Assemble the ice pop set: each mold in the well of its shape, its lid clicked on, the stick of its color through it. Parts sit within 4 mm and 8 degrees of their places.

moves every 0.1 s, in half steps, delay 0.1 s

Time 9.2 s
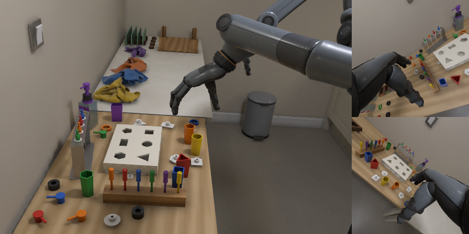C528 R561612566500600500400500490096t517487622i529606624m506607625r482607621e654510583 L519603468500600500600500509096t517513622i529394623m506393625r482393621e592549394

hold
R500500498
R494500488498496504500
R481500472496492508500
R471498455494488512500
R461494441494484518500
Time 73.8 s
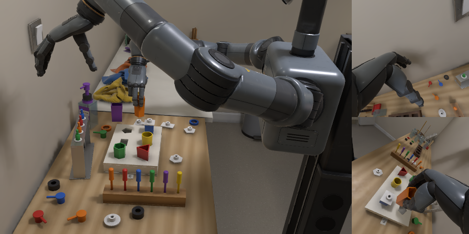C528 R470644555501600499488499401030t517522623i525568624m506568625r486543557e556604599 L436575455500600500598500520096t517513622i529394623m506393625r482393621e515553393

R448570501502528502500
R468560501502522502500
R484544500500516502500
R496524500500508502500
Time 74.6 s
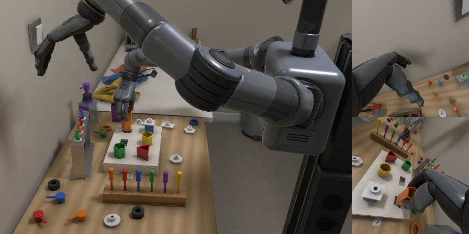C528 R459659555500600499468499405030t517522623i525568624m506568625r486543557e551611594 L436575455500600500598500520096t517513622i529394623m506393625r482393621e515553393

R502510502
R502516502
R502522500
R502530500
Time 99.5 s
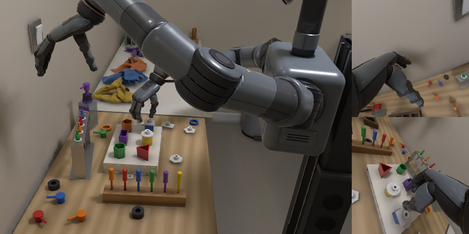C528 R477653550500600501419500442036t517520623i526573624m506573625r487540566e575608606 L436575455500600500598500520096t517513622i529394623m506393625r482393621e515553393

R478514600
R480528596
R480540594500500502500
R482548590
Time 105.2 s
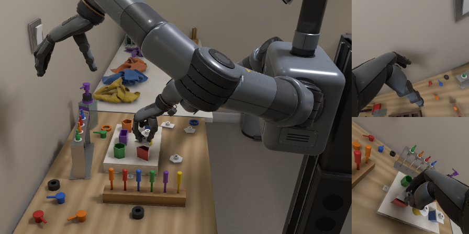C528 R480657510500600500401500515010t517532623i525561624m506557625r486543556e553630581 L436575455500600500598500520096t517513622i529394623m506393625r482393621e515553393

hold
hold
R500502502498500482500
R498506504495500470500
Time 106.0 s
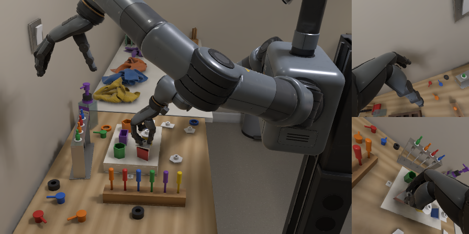C528 R481660511515599499402515515010t517532623i525561624m506557625r486543556e551630579 L436575455500600500598500520096t517513622i529394623m506393625r482393621e515553393

R494502500
R492502500500500502500
R496502500500500508500
R504504500502500516500
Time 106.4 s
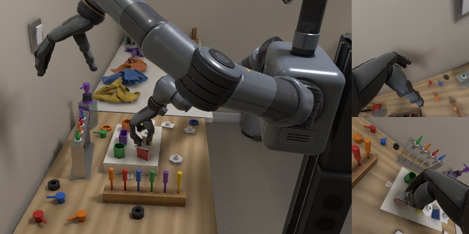C528 R479660510514599498402514515010t517532623i525561624m506557625r486543556e551630579 L436575455500600500598500520096t517513622i529394623m506393625r482393621e515553393

R510506500502500518500
R510506500500500518500
R508508500t501519494i499490497m500489495
R506510500
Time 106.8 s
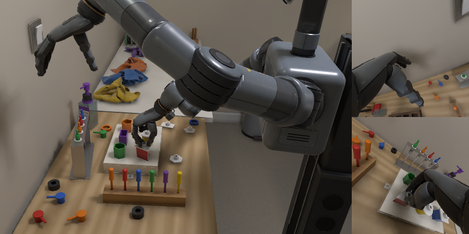C528 R481661510501600499401501515010t517532623i525561624m506557624r486543556e555632581 L437575455500600500598500520096t517513622i529394623m506393625r482393621e515553393

R502508500500500500500
R502508500
hold
hold
R502518500
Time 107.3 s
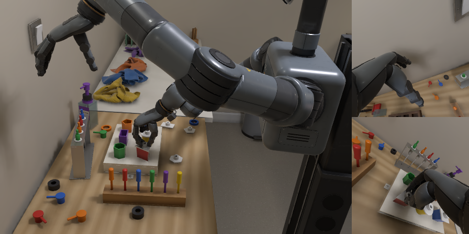C528 R481661510500600499401500515010t517532623i525560624m506557624r486543556e556632581 L437575455500600500598500520096t517513622i529394623m506393625r482393621e515553393

R502528500
R504534500
R504540500t502521493i499492497m500491496
R504546500e506504502
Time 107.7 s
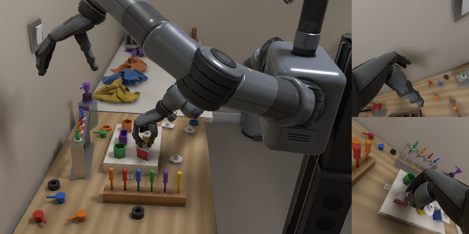C528 R480662510498600499401498515010t517531624i525559624m506556624r486543556e556632581 L437574455500600500598500520096t517513622i529394623m506393625r482393621e515553393

R504548500
R504548500
R504546500
R504534500
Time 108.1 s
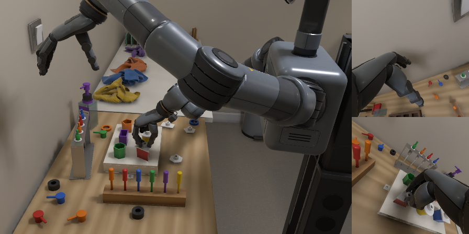C528 R480662510497600499401497515011t517531624i525559623m506556623r486543556e556632582 L438574455500600500598500520096t517513622i529394623m506393625r482393621e515553393

R504520500
R504508502
R506500502500498494500
R506498502
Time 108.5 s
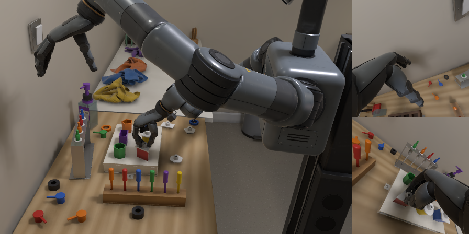C528 R481662510500600499401500515010t517532624i525560624m506557624r486543556e556632582 L436575455500600500598500520096t517513622i529394623m506393625r482393621e515553393

hold
hold
R500500500
Rt502515495i499493498m500492496
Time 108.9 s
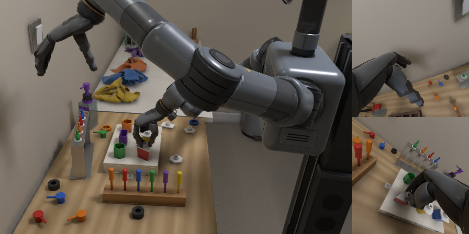C528 R481662511501600499401501514010t516532624i525560624m506557625r486543556e556632582 L436575455500600500598500520096t517513622i529394623m506393625r482393621e515553393

Rt501505499i500498500m500497499
Rt500499500i500501500m500501500
Rt500499500i500501500m500501500
Rt500499500i500502500m500502500
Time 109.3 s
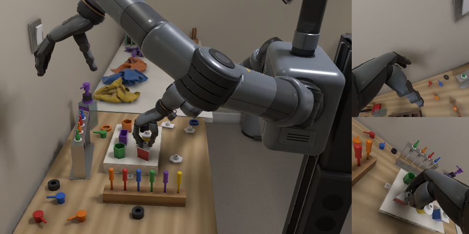C528 R481662511501600499401501514013t517530624i525562625m506559625r486543556e556632582 L436575455500600500598500520096t517513622i529394623m506393625r482393621e515553393

Rt500498500i500502500m500502500
Rt500495500i501506500m500507500r500499502
Rt500490500i501513500m500515500r500498505
Rt500492500i501510500m500512500r500497506
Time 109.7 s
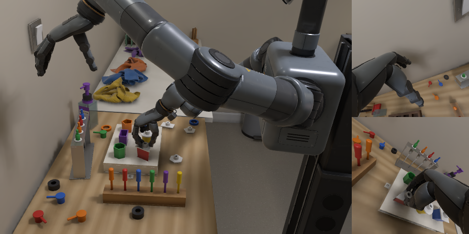C528 R481662511501600499401501514026t517525624i525569625m506566625r487542558e556632582 L436575455500600500598500520096t517513622i529394623m506393625r482393621e515553393

Ri501507500m500508500r500498507
Rt500499500i500501500m500504500r500499505
Ri500498500r500500504
R500496500i500498500
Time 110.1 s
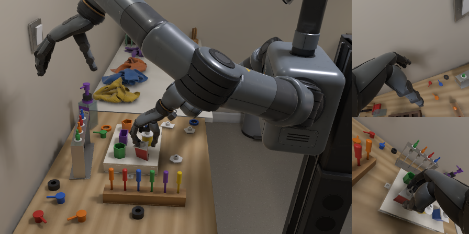C528 R481662511501600499401501514037t517520624i526575625m506574624r487540565e556632582 L436575455500600500598500520096t517513622i529394623m506393625r482393621e515553393

R500480500500498500500
R500462504500494500500m500499500
R501458530500482500500
R501466558500472500500m500498500
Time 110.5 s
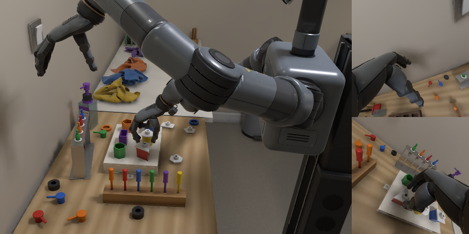C528 R481656512501600499401501511037t517520624i526573625m506574624r487540566e555630582 L436575455500600500598500520096t517513622i529394623m506393625r482393621e515553393

R503480578500466500500m500499500e555450573
R508492588500464500500
R510496592500464500500
R512500592500462500500
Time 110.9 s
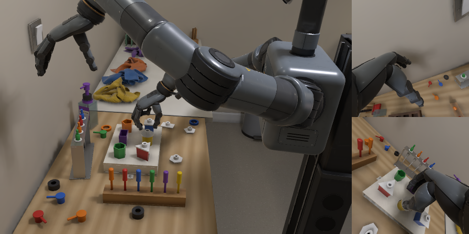C528 R482653529501600500401501485036t517520624i526573625m506573624r487540566e566621596 L436575455500600500598500520096t517513622i529394623m506393625r482393621e515553393

R516502592500462500500
R518502590500464500500
R522502592500464500500
R524502590500464500500
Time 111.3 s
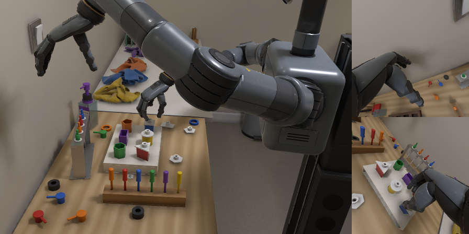C528 R486653551501600500411501455036t517520624i526573625m506573624r487540566e584601609 L436575455500600500598500520096t517513622i529394623m506393625r482393621e515553393

R526502588500464500500
R528506586498464500500
R529524579498462500500
R529542571500462500500
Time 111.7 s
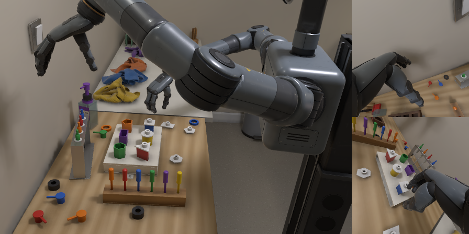C528 R492655569500600500426499433036t517520624i526573625m506573624r487540566e592587611 L437575455500600500598500520096t517513622i529394623m506393625r482393621e515553393

R531554567500462498500
R531556565500464498500
R529558559500464500500
R527556550502468500500
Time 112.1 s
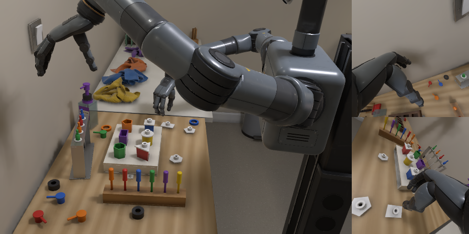C528 R498667584500600499446499416036t517520624i526573625m506573624r487540566e593594610 L436575455500600500598500520096t517513622i529394623m506393625r482393621e515553393

R517548530502474500500
R508536514502482500500
R502520504
R500506500500498500500
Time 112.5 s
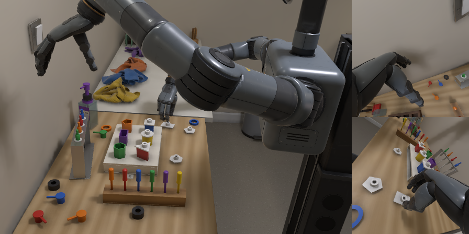C528 R501675588500600500458500409036t517520624i526573625m506573624r487540566e592600610 L436575455500600500598500520096t517513622i529394623m506393625r482393621e515553393

hold
hold
R500508500t500504500i500498500m500497500
R500516500t500506500i500495500m500495500
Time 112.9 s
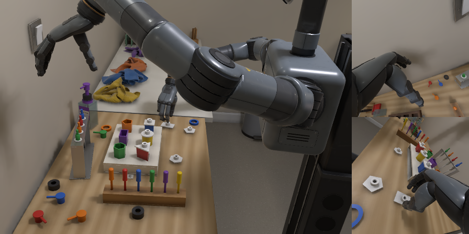C528 R501675588500600500459499409036t517521624i526573625m506573624r487540566e592600609 L437575455500600500598500520096t517513622i529394623m506393625r482393621e515553393

R500524498t500506500m500495500
R500528498t500505500i500495500m500495500
R502524500t500505500i500495500m500495500
R502518500t500505500i500495500m500495500
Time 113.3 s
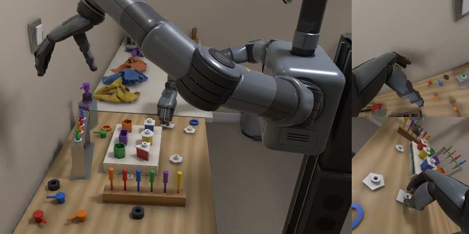C528 R500681588500600500459499409021t517528624i525566625m506566625r487540566e591604609 L436575455500600500598500520096t517513622i529394623m506393625r482393621e515553393

Rt500505500i500495500m500495500
R500502500t500505500i500495500m500495500
Rt500501500i500495500m500499500
Rt500503499i500499500m500499500
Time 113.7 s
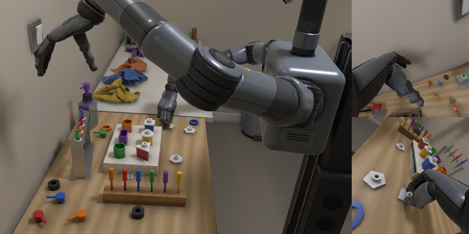C528 R501682588499600500458500409014t517531624i525562625m506562625r487540566e591604608 L436575455500600500598500520096t517513622i529394623m506393625r482393621e515553393

Rt501511497i500497499m500496498r500500499
Rt502518494i500494497m500492496r500500497
hold
Ri499492497m500492497r500500497
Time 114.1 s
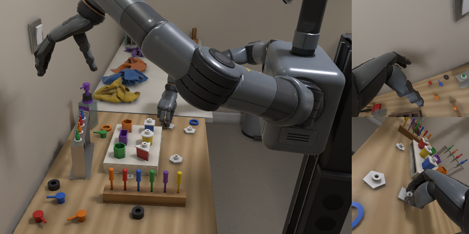C528 R501682588500600500458500409011t517534623i525562624m506561624r487540564e591604608 L436575455500600500598500520096t517513622i529394623m506393625r482393621e515553393

Rr500500497
Rt501515495r500500497
R500496500t501516495i499491498m500491497r500500497
R500480498500504500500r500500497
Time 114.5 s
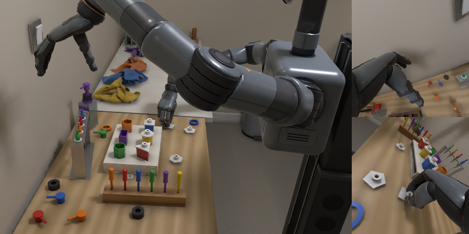C528 R501682588500600500458500409011t517534623i525562624m506561625r487540561e591604608 L436575455500600500598500520096t517513622i529394623m506393625r482393621e515553393

R498458496500512500500i499491497m500491496
R486440482500522500500t502517494i499491497r500501498
R473430466500532500500t502518494
R465428457500536500500r500501499
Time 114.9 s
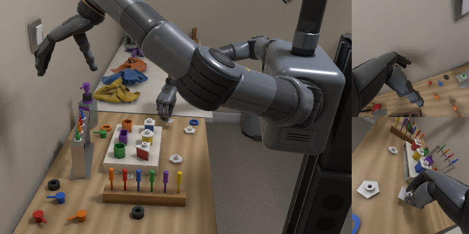C528 R498670584500600500445500417011t517533624i525561625m506561624r487541558e593597610 L437575455500600500598500520096t517513622i529394623m506393625r482393621e515553393

R463432451500538500500t502520493i499490497m500491496r500501499e496452506
R461436449500538500500t502521492r500501499
R459436447500538500500r500501499
R455444443500538502500m500490495
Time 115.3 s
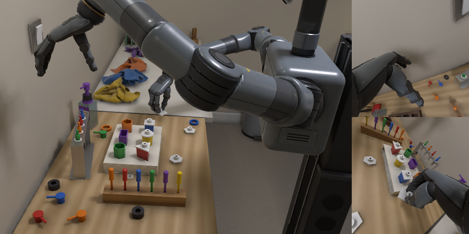C528 R490658575500600500426500432011t517534623i525561625m506561624r487542557e592590611 L436575455500600500598500520096t517513622i529394623m506393625r482393621e515553393

R453456439500538502500
R449476433498538500500
R445492429498538500500
R443502427500538502500
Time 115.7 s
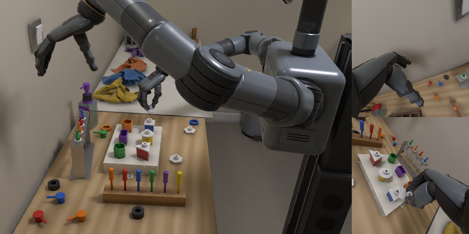C528 R479650559500600500409500458011t517534623i525561625m506561624r486543556e581598609 L437575455500600500598500520096t517513622i529394623m506393625r482393621e515553393

R443506427500538502500
R445512427500538502500
R445516429500538500500
R447520431500536500500
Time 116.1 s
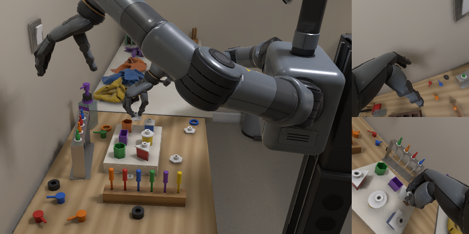C528 R466652543500600500401500485011t517534623i525561625m506561624r486543556e564613600 L437575455500600500598500520096t517513622i529394623m506393625r482393621e515553393

R453524439502534502500
R467526457502526502500
R484524476500518500500t503520493i499489496m500490496
R496514492500510500500
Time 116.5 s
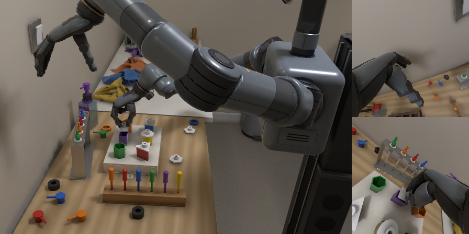C528 R459657533500600500400500505011t517534623i525561625m506561624r486543556e554621590 L436575455500600500598500520096t517513622i529394623m506393625r482393621e515553393

R500506498
hold
hold
R500502506488500490500
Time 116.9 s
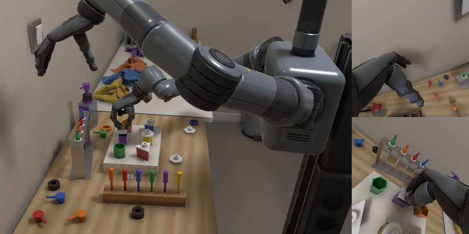C528 R459658533500600500400500507011t517534623i525561625m506561624r486543556e553622589 L436575455500600500598500520096t517513622i529394623m506393625r482393621e515553393

R502504508476502482500
R502506508482502486500
R500508504
R498506502498500498500
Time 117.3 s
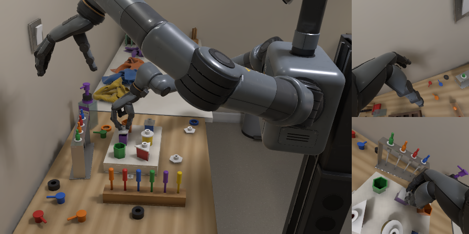C528 R459659534509599489401510507011t517534623i525561625m506561624r486543556e554621589 L436575455500600500598500520096t517513622i529394623m506393625r482393621e515553393

R498504502
R496502504
R494502506502502502500
R498502502506500506500
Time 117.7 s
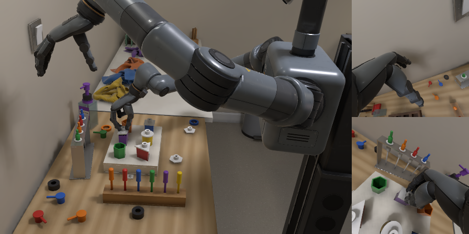C528 R458660535509599489401510508011t517534623i525561625m506561624r486543556e554622589 L436575455500600500598500520096t517513622i529394623m506393625r482393621e515553393

R504504498510500510500
R506506494514500512500
R506508494514500512500
R506510494508500508500
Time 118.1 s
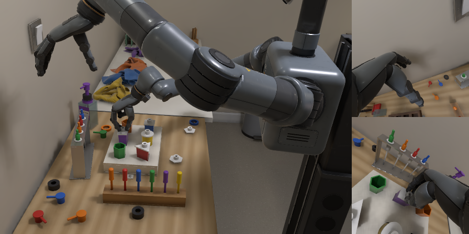C528 R459661534501600498400501508011t517534624i525561625m506561624r486543556e555623589 L437575455500600500598500520096t517513622i529394623m506393625r482393621e515553393

R504510496
R502508500
hold
hold
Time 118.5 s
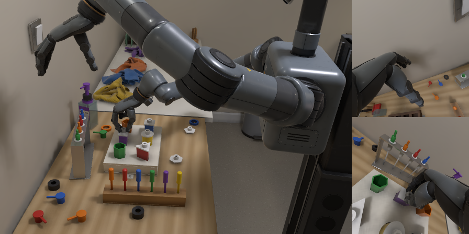C528 R459661534499600499400499508011t517534624i525561625m506561624r486543556e555623589 L437575455500600500598500520096t517513622i529394623m506393625r482393621e515553393

hold
R500518502
R500528502
R502536502
R502542502
R500546502
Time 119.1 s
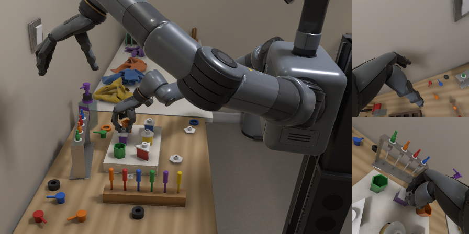C528 R459662533498600499400498508011t517534624i525561624m506561624r486543556e555624589 L438574455500600500598500520096t517513622i529394623m506393625r482393621e515553393

R500550502
Ri499491497m500491496
Rt502515495i499493498m500494497
R500538502t501510497i500496499m500496498r500500502e506502504
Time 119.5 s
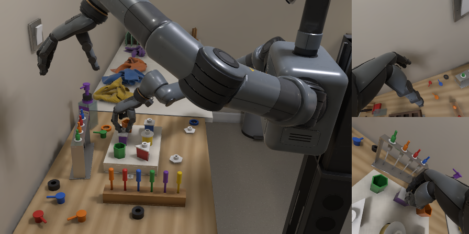C528 R459662533498600499400498508011t517533623i525561624m506561624r486543556e555624588 L438574455499600500598501520096t517513622i529394623m506393625r482393621e515553393

R502524502t501507498i500498499m500497499r500499503
R502512502r500499504
R502500500t501509498i500497499r500499503
R502498500
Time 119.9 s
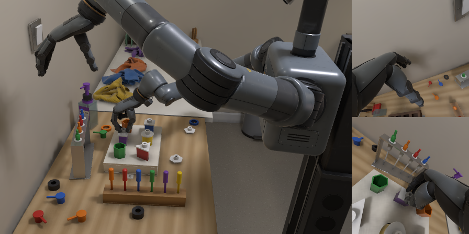C528 R459662533499600499400499508012t517532623i525561624m506561624r487542559e555623589 L437575455500600500598500520096t517513622i529394623m506393625r482393621e515553393

Rt501511497i500495499m500495498
Rt501512497
Rt501513497i499494499m500494498r500500499
Rt501513496i499493498
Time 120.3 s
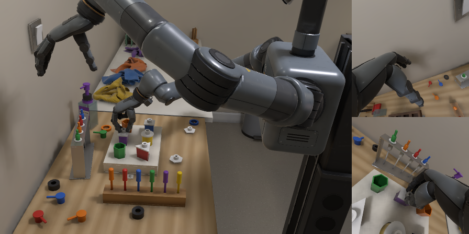C528 R459662533500600499400500508012t517533624i525562624m506561624r487541561e555623589 L437575455500600500598500520096t517513622i529394623m506393625r482393621e515553393

Rt501514495m500493497
Rt501511497i500494498m500494498
Rt500504499i500498499m500498499
Rt500499500i500501500m500501500
Rt500499500i500502500m500502500
Rt500498500i500502500m500502500
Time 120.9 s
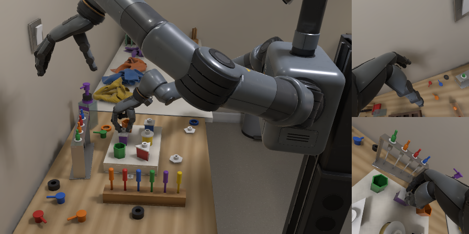C528 R459662533500600499400500508013t517532624i525562625m506562625r487541560e555623589 L436575455500600500598500520096t517513622i529394623m506393625r482393621e515553393

Rt500498500i500503500m500502500
Rt500494500i500505500m500505500r500500501
Rt500490500i501510500m500510500r500499504
Ri501507500r500499505
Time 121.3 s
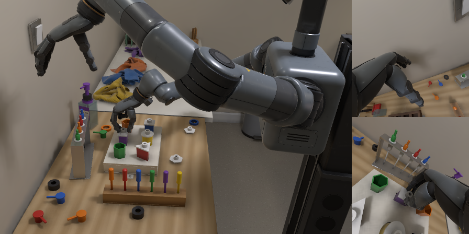C528 R459662533500600499400500508023t517528624i525567625m506566625r487541561e555623589 L436575455500600500598500520096t517513622i529394623m506393625r482393621e515553393

Rr500499504
Rm500501500r500500503
hold
R502496500
R500478500
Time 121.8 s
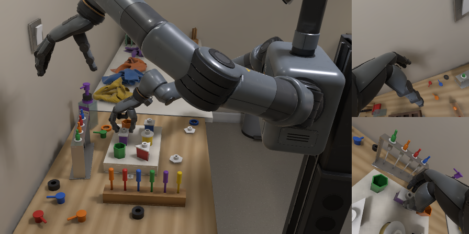C528 R459662533500600499400500508036t517521624i526573625m506573625r487540566e555623589 L436575455500600500598500520096t517513622i529394623m506393625r482393621e515553393

R502460502500498500500
R518456512500484500500
R538462525500470500500
R555476537500462500500
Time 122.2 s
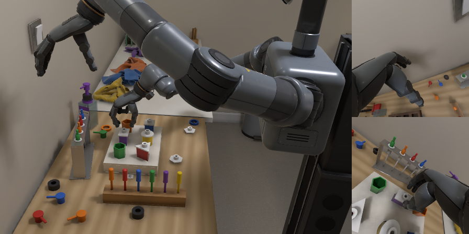C528 R462654535500600499400500500036t517521624i526573625m506573625r487540566e558618595 L436575455500600500598500520096t517513622i529394623m506393625r482393621e515553393

R563490543500462500500
R565500547500462500500
R565502545498462498500
R565504545500462498500
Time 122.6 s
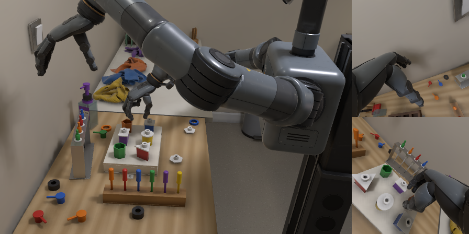C528 R473652543499600499403499475036t517521624i526573625m506573625r487540566e571611603 L437575455500600500598500520096t517513622i529394623m506393625r482393621e515553393

R565506545500462500500
R567510545500462500500
R567512545500464498500
R565516545500464498500
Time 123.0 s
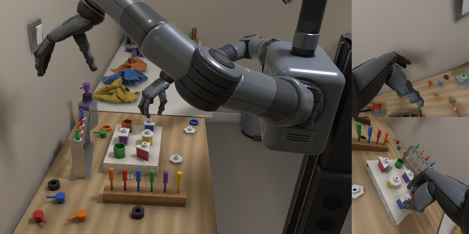C528 R488653553499600499414499449036t517521624i526573625m506573625r487540566e587596610 L436575455500600500598500520096t517513622i529394623m506393625r482393621e515553393

R563518545500462498500
R561522545500462498500
R561526545500462498500
R561530543500462498500
